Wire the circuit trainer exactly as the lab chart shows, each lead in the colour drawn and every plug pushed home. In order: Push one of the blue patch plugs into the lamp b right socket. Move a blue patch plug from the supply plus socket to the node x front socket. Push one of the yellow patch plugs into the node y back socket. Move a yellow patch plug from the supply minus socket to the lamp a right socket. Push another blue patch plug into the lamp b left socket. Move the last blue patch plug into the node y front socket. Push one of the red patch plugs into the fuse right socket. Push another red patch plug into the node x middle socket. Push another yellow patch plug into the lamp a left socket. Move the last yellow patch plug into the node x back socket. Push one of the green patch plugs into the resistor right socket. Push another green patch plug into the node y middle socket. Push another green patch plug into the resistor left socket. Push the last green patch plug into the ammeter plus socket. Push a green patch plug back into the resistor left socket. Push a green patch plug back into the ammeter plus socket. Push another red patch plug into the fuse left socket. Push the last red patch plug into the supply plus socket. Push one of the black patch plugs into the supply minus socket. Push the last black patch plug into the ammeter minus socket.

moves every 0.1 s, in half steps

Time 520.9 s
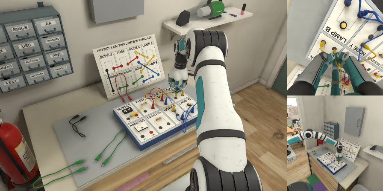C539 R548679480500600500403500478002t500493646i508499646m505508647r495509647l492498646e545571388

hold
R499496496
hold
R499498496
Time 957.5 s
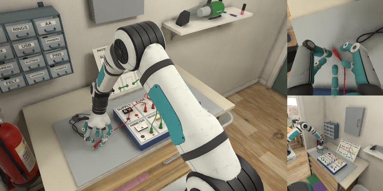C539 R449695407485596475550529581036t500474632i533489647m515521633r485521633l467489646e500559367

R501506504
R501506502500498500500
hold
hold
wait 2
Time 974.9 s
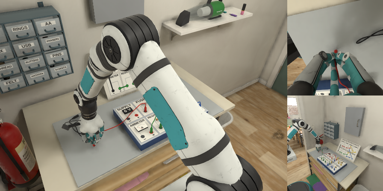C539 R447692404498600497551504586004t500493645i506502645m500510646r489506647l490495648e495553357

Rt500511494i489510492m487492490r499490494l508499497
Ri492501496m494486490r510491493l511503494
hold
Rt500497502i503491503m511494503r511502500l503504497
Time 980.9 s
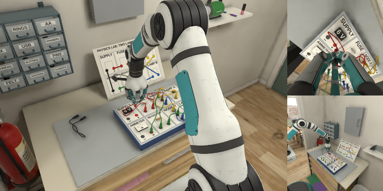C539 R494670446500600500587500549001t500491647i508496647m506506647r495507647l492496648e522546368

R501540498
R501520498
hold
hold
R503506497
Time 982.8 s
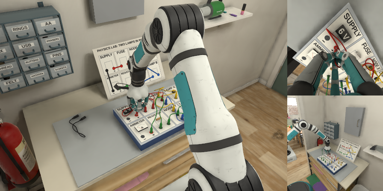C539 R496680444500600500587500549001t500491647i508496647m506506647r495507647l492496648e521550371

R503502497
R503502497
R504502499
R502502499t500504498i497502498m497499498r502498497l503502497
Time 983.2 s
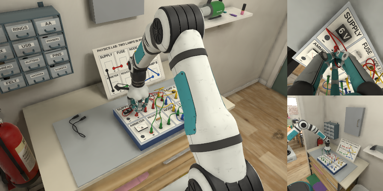C539 R496680444500600500587500549001t500491647i508496647m505506647r495507647l492496648e521550371

R496502501t500506497i496504497m496498497r503497497l503503497
R491502505t500508495i494505496m496499496r504497496l502504497
R489504505t500510494i492505494m495496495r506493494l506504495
R491504505t500511493i491505494m493493494r508490492l509503494
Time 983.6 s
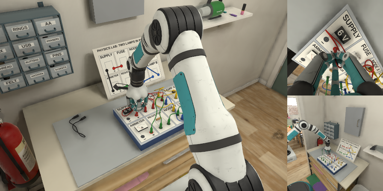C539 R495680445500600500587500549003t500493646i508499646m505508647r494509647l490498647e521552372

R494502502t500511493i489503493m492490492r509487490l512502493
hold
hold
hold
R502504499
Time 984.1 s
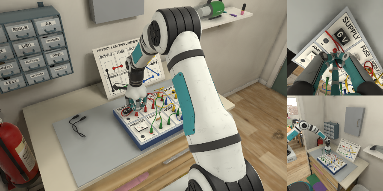C539 R494681446500600500587500549002t500494645i508499646m505508646r495509646l491498646e520552372

R502508499
R502514499
R501518498t500501500i498499499m498495499r503494498l504500499
R501516498i496498499m497492498r504491497l506499498
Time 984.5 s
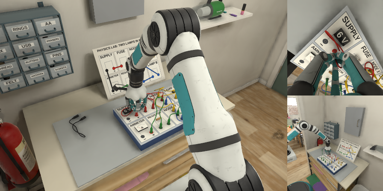C539 R494682446500600501587500549002t500493646i508499646m505509646r494509647l491498646e520553373

R501518498i494497499m497492498r503491498l509499498
R501522498t500504499i492498497m496491497r503490497l511500496
R501524498t500507497i490500495m494490495r505489495l512502495
R499520498t500510494i488503493m492490492r507488492l514505492
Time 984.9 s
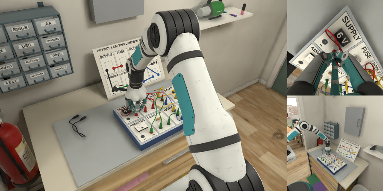C539 R494683446500600501587500549001t500490648i508496647m506505648r494506648l492495648e520554374

R498522494
R500524494
R502526493t500506496i497504497m497500497r502499497l503504497
R505526495t500508495i496505496m497501498r503500498l502505497
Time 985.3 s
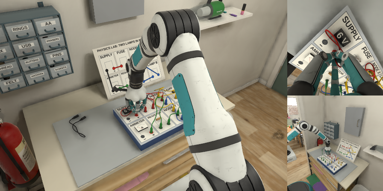C539 R494684446499600501587500549001t500491647i508497647m506506647r494507647l491496648e520554374

R505526496t500510494i495506495m496501497r503499497l502506497
R504524499t500511494i493506494m494497496r506494495l505506495
R504524499t500511494i491504495m493492494r508489492l508505494
R504524499t500510495i489501495m493490495r507487493l512504493
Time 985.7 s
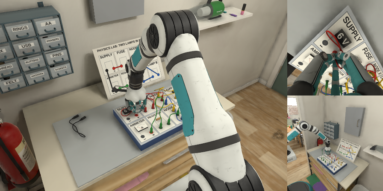C539 R493684446500600501587500549003t500494645i508501645m505510646r494510647l491499646e519554374

R504526499
Rt500500501i497498500m498491498r504490497l506499499
R503526497i496498499m499489497r503491498l509499498
Rt500501499i495497498m499488496r502490497l509498498
Rt500504497i493499497m497486494r504488496l510500497
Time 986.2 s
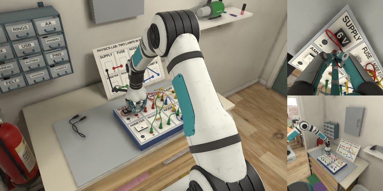C539 R494684446500600501587500549002t500490648i509497647m506506647r494507648l491496647e520554374

Rt500508494i491500495m495486491r506487492l512503495
Rt500490499i508497501m507505501r494506501l493497501
Rt500490499i508499501m506506501r495506501
Rt500489499i508500501m505507501r495506501l492499501
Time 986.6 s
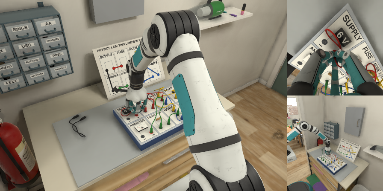C539 R494685446500600501587500549011t500484646i513494647m510507647r492509647l488493648e519555374

Rt500487500i509501500m502508500r495507500l491500500
Rt500492501i508499500m502509500r496507500l492499500
Rt500496502i507497500m504508501l495498500
Rt500501501i504497500m504506501r498505500l496499500
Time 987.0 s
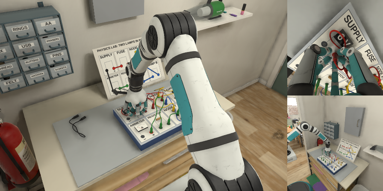C539 R493688446500600500587500549027t500473647i520495647m511514647r488516647l480493648e519556375

Rt500503500m503504500l498500499
Rr499502499
hold
Ri500500499l499500499
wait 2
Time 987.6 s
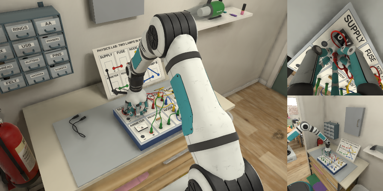C539 R494688446500600500587500549032t500475647i523493646m514518646r486519647l477492646e519556375

Rl499500500
hold
R502500499
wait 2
R501500498
hold
R502492499
R502468499
R502444499
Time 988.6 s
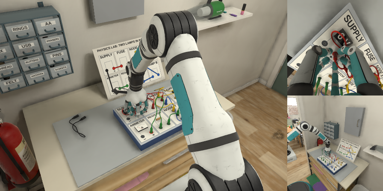C539 R494685446500600500587500549032t500475647i523493646m514518646r486519647l477492646e519554374

R502436499
R501440498m500501500
R502444499
R502440499
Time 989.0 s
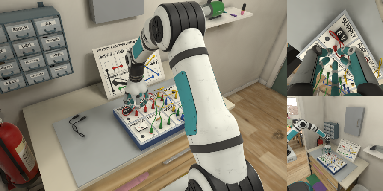C539 R494673446500600501587500549033t500475647i523493646m514519647r486519647l477492646e521548369

R502430499
R501424498
R501448498
R502480499
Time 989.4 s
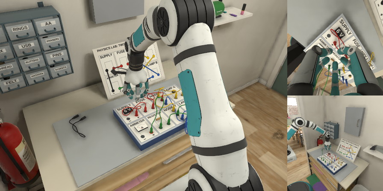C539 R494659445499600501587500549033t500475647i523493646m514520647r486519647l477492646e523542364

R500498500
hold
hold
hold
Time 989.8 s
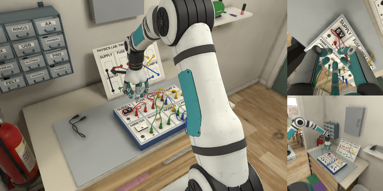C539 R494659446500600500587500549033t500475647i523493646m514520647r486519647l477492646e523542364

R479498500500484500500t500501493i563480500m501502486r499502486l437480500
R456498498500468500500t500498487i585473487l416473487
R445500497500460500500l425476484
R445498497500458500500r498502496
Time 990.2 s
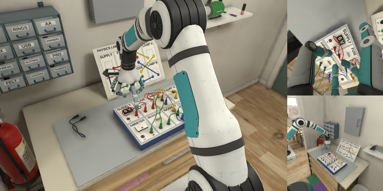C539 R484659445500600500574500567035t500474635i600468639m515521633r485521633l400467639e520544364

R445498497500458500500i513495491m501501499l486495490
R451498497500462500500t500500499i509497493l491497492
R470500498500478500500
hold
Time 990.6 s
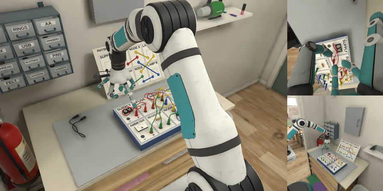C539 R476659445500600500558500582036t500474634i612464630m515521632r485521633l389464630e515547365

R502498499t500500499
hold
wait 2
Ri502499498l505502503
Ri490503509l516505512
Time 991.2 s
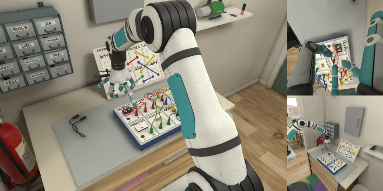C539 R476659445500600500558500582036t500474633i613463629m515521632r485521633l390464631e515547365

Ri488504510l516505512
Ri484505512l517505510
Ri483505511l517506509
Ri483505510l518506508
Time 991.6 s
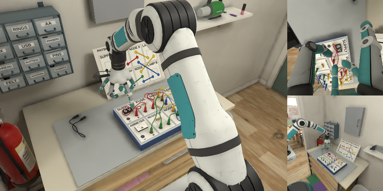C539 R476659445500600500558500582036t500474633i595469643m515521632r485521633l411471644e515547365

Ri482506509l518506507
Ri482506508l518506506
Ri481506506l519506504
Ri481506505l519506503
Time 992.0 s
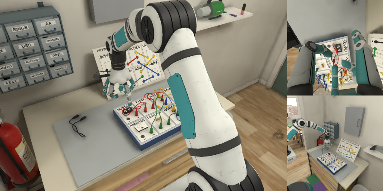C539 R476659445500600500558500582036t500474633i573476652m515521632r485521633l433478651e515547365

Ri482506504l519506502
Ri484505502l519506500
R498498499500494500500i488504501l518506499
R473502499502472499500l514504498
